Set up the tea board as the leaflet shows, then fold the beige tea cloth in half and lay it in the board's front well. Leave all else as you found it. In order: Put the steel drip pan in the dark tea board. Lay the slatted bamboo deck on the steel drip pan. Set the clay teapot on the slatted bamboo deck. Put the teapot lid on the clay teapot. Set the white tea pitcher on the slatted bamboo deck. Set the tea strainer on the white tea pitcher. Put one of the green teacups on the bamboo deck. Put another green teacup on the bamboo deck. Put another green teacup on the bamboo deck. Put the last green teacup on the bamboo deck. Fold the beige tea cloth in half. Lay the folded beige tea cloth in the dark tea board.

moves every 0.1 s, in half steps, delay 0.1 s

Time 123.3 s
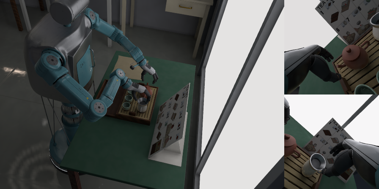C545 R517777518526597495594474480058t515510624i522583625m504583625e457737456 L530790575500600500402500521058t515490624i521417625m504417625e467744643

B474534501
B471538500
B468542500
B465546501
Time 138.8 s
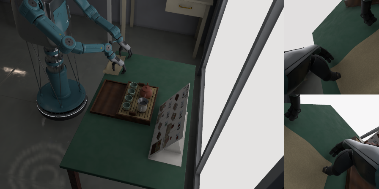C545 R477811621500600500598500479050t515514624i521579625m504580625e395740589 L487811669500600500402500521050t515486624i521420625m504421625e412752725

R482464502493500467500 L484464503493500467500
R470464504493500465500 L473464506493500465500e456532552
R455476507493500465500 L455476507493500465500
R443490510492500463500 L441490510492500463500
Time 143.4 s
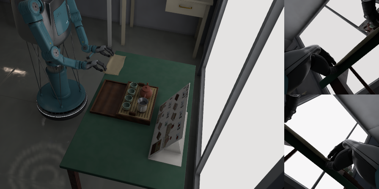C545 R449816626585550482549414490008t515534624i521559625m504554626e365763596 L460817674585550483451586511004t516465625i521446626m505446626e380768734

Rt500505500i500496500m500494500 Lt500495500i500506499m500505500
Rt500505500i500496500m500494499 Lt500494500i500506499m500506500
Rt500505500i500495500 Lt500495499i500503499m500503499
Rt500507500i500495500m500496499 Lt500491497i500508497m500504498
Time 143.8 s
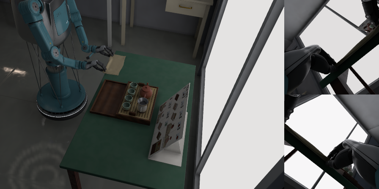C545 R449816626585550482549413490000t515536625i521554626m504550626e365763596 L460816674585550483451587511000t515464626i521448626m504449627e380768734

Rt500504499i500494499 Lt501486495i499511496m500505497
Rt500503499i500493499 Lt501482494i498513495m500506497
Rt500509498i500496499
Rt501515495i499494497m501495497
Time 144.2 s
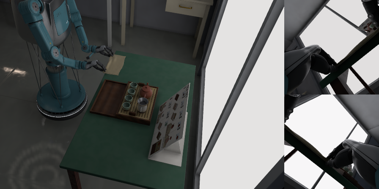C545 R449816626585550482549414490000t515535626i521551626m504549627e365763596 L460816674585550483451587511000t515464625i520450626m504450626e380768734

Rt501521493i499491496m501493496
Rt501521493 Li500512495
hold
hold
R502490500501500504500 L502490500501500504500
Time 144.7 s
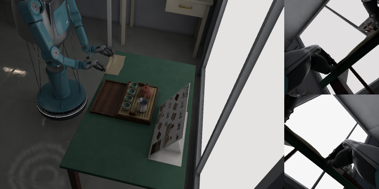C545 R449816626585550482549414490000t515536626i522549625m504550627e365763596 L460816674585550483451587511000t515463625i522450626m504450626e380768734

R506474499502500512500 L506474501502500510500
R512456498504500520500 L510458500504500520500
R515446495505500525500e505474438 L516446499503500526500
R519436494506500527500e510468441 L518436496504500528500
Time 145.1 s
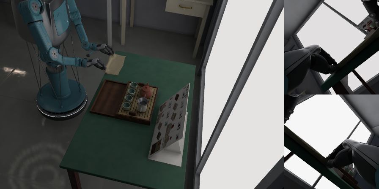C545 R451810625579559483558420488000t515536626i522549625m504550627e365760585 L461810674579559484442580512000t515463625i523450625m504450626e376769741

R520430496506500527500t501521493e509470447 L520428496506500527500
R522426496506500527500e513470454 L522424498506500527500
R523424493506500529500e521466461 L524424497506502527500
R522428496506500527500e526466470 L522428496508502527500
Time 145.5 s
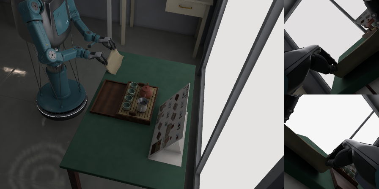C545 R455793624562577487575436483000t515536626i522549625m504550627e368753575 L466793673563577486425564515000t515463625i523450625m504450626e374769743

R518438496505500525500e530468477 L520436496508500527500
R514452497504500520500 L513452495504500522500
R512464498503500514500 L509466496503502514500
R506480499 L504480499
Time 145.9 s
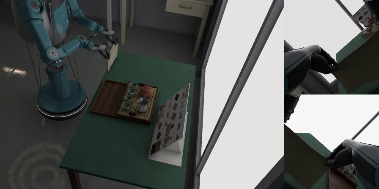C545 R458783624550586489584449482000t515536626i522549625m504550627e373747572 L468783672550586489416551518000t515463625i523450625m504450626e383767742

R502492500500500502500
hold
hold
hold
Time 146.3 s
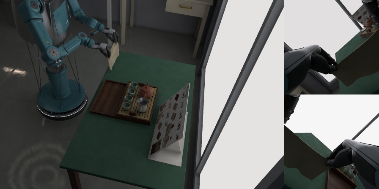C545 R458782624549586490585450482000t515536626i522549625m504550627e374747571 L468782672550586489416551518000t515463625i523450625m504450626e383767742

L500500500500500502500
hold
B500499500
B501494500
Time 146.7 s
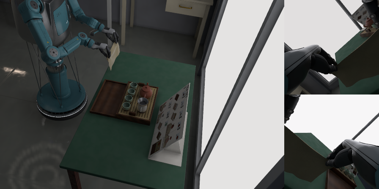C545 R458782624549586490584450482000t515536626i522549625m504550627e374747571 L468782672549587489415550518000t515463625i523450625m504450626e384767741

B502483500
B504471500
B505460499
B506450499
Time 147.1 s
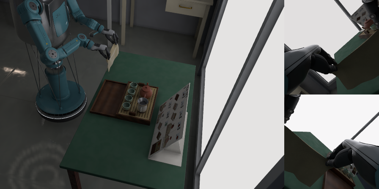C545 R457782612549586489584450482000t515536626i522549625m504550627e373747559 L467782660549587489415550518000t515463625i523450625m504450626e383767730

B507444500
B508440500
B508439499
B507441499
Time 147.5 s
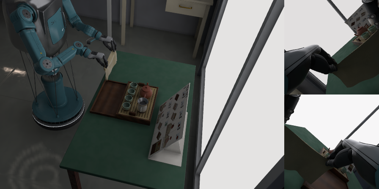C545 R455782585549586489584450481000t515536626i522549625m504550627e371747533 L465782633549587489415550518000t515463625i523450625m504450626e381767703

B507446500
B506452500
B505461499
B504472499
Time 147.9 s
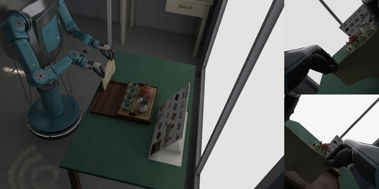C545 R453782562549586490584450481000t515536626i522549625m504550627e369747510 L463782610549587489415550518000t515463625i523450625m504450626e379767680

R500498502 L501500504 B502485500
hold
hold
hold
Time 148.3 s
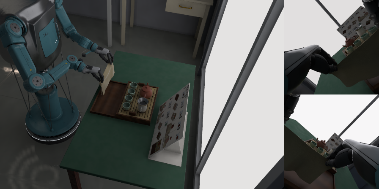C545 R453782559549586489584450481000t515536626i522549625m504550627e368747507 L463782607549587489415550518000t515463625i523450625m504450626e379767677

hold
hold
hold
hold
